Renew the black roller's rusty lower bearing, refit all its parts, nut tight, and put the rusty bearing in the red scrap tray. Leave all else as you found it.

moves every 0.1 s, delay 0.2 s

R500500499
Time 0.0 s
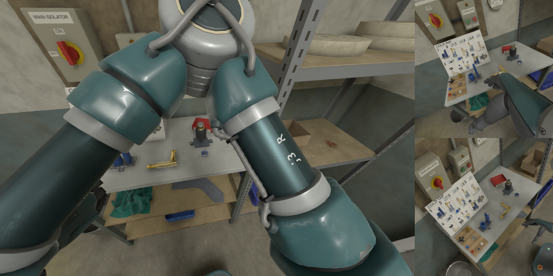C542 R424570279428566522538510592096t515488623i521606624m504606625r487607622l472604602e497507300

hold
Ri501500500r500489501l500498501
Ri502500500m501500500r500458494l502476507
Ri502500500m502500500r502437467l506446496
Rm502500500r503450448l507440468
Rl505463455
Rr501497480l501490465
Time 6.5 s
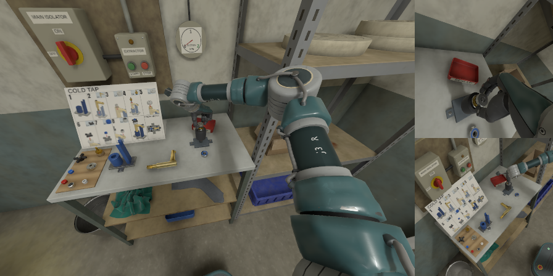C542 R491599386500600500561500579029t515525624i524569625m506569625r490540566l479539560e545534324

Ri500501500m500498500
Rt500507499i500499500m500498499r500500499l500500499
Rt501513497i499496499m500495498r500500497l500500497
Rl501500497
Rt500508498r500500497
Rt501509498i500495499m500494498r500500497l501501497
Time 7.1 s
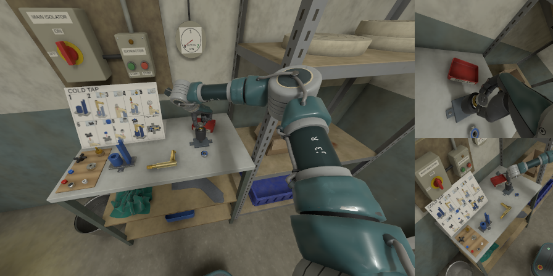C542 R491599386500600500561500579026t515526624i524568625m506566626r490540565l479539559e545534324

Rt501510498r500500497
Rr500500497l500500498
Rr500500497l500500498
Rt501514496i499494498m500493497l500500498
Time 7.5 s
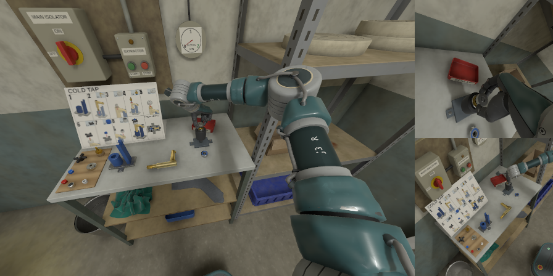C542 R491599386500600500561500579025t515526624i524567625m506566625r490540561l479540555e545534324

R499499499t502524492i498489497m500488495r500501498l500501498
R498499499500499500500t503531488i498486495m499485493
R498499500500497500500t503531488i498486495m499485493l500501499
R499499499500493500500t504533487i498484495m499483493r499501499l500501499
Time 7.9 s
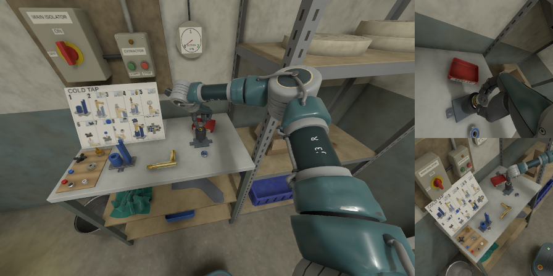C542 R491599386500600500561500579024t515527624i524566625m506565625r490540558l479541552e545534324

R499498499500488500500t505536485i497483495m500482492
R499498499500483500500t504537484i497482494m500481492r500501499
R499499499500478500500m500482492r500501499
R499499499501474500500
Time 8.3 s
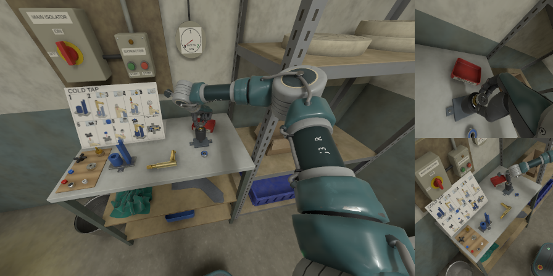C542 R490599386500600500551500586022t517528624i523566625m505564625r490541557l478542551e548534324

R499498499501469500500e526500494
R498498500500465501500t496537484m501485493r500501499
R498498499500459501500t492536483i498480493
R497498499500455501500
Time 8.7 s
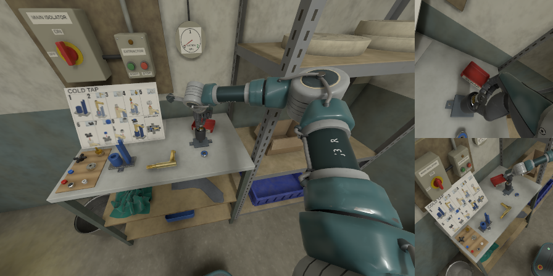C542 R491599387501600500515500599020t525529624i523567625m504561624r490542556l478542551e557534322

R497499498500455500500t490536483m501487493
R499499499500458500500
R500498499501471501500t500536484i498482494m500482491
R501498500501487501500
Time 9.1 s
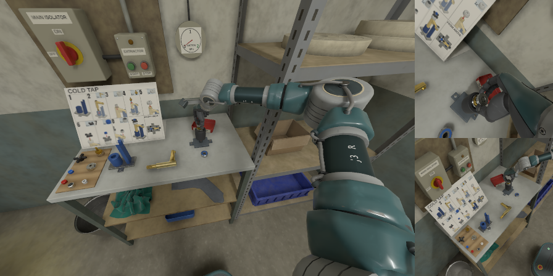C542 R490599386501600499455501589022t513528624i523565625m506565625r490543556l478542551e568538319

hold
Rt506537484i497485494m499481491
Rt505532488i497487496m499483493
R500500500t502514496i499494498m500493497
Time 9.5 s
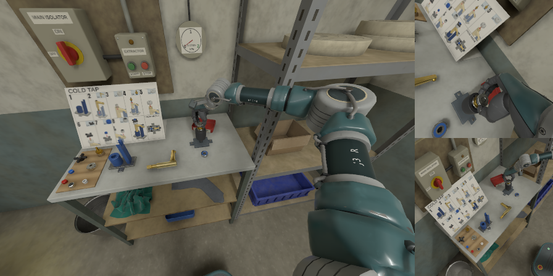C542 R490599386500600500439500579022t511528624i525564625m506565625r490543556l478542551e571541319

R499501500t500499500i500501500m501500500
R498501501t500499500m501501500
R498501501t500499500i500502500m500502500
R498501501t500500499i500502500m500503500
R498500502t500498499i500505500m500505500r500500501
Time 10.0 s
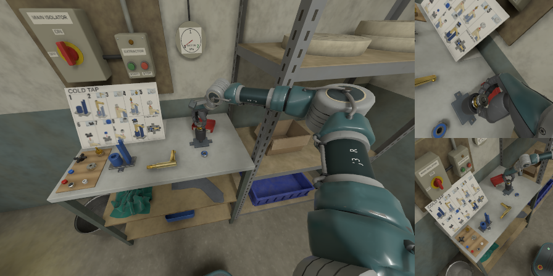C542 R490599387500600500439500579026t511524624i525565625m506566625r490543556l478542551e571541319

R500499511500502500500t502495499i500508500m500507500r500497503l500500503
R503499521500503500500t503496500i499506500r500498506l501498505
R497500524500504500500t504500500r500499504l500499503
R485500521500504500500i499501501r500500503l501498503
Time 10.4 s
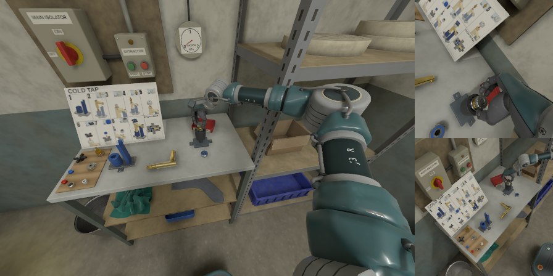C542 R490599389500600500440500580038t512517624i525570625m506572625r490542557l478542552e569542320

R477499507500504500500t504505501r500500502l500499504e475496508
R473498491501505500500t506506501l501499503
R483498477501505500500t509505501r500500502l500500502
R497500470500505500500t510499501r500500502l500500501
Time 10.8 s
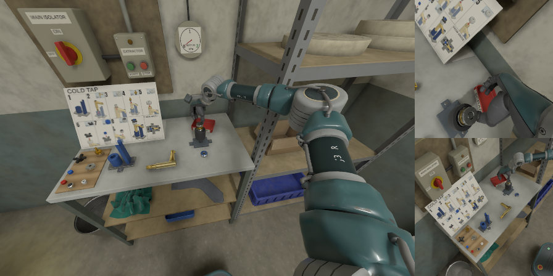C542 R486599398500600499444500583043t509516624i524574626m506575625r490540562l479539557e561542322

R516501477500505500500t506495501r500500502
R524500490500505500500t500496500r500500502
R522500505500504499500t496497500
R517500517500504499500t492498500
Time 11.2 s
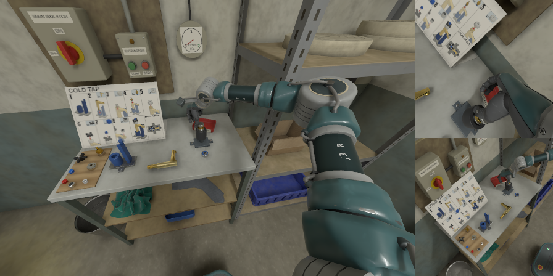C542 R485599389500600500450500587037t520522625i523574626m506575625r490540565l478539559e565539321

R505500524500504500500t490502499
R491499525500505500500t491509499
R477499512500504500500t497511499
R472499495501504500500t501508499
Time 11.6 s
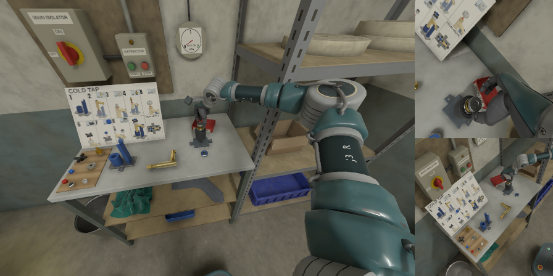C542 R491599395500600500456500590048t515511625i523574626m506575625r490540566l478539559e566540321

R481498480501504500500t505504500
R494499472500505500500t508498501
R510500475500505500500t507491502e515492493
R522501485500505499500t504487503
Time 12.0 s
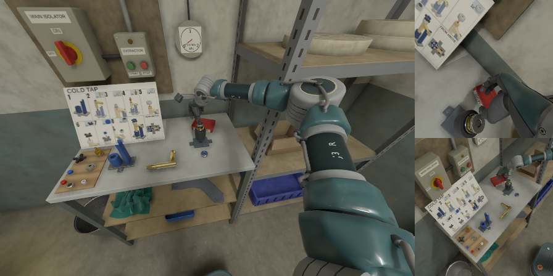C542 R484598395500600500461500592029t509530622i523574626m506575625r490540566l478539559e559538322

R526501500500504499500t499486502
R523502514500504499500t494489501
R510502523500505500500t490496500
R495501526500505500500t491505500
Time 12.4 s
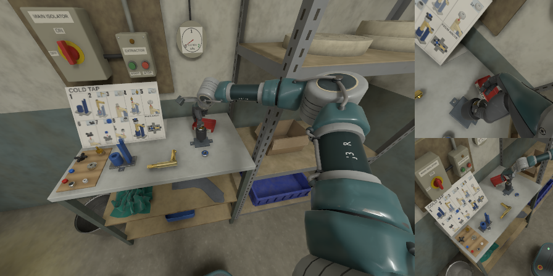C542 R489598390500600500467500594041t524518625i523574626m506575625r490540566l478539559e566536320

R479499515500504500500t496507500
R472498499500504500500t500508500
R478498483501504500500t505506500
R488498472501504500500t510501501
